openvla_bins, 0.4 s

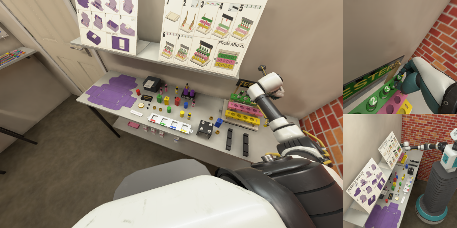R 572 -113 700, 12 31 94, 98 -17 -7, 6, tips 16 32 124, 15 61 125, 6 45 63, -10 43 56, -22 42 51. Base. Head -14 55. Camera 711, 0 -57 -82

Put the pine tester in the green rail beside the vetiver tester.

127 132 133 130 130 122 0 128 128 128 128 128 128 128 128 128 128 128 128 128 128 128 128 128 128 128 128
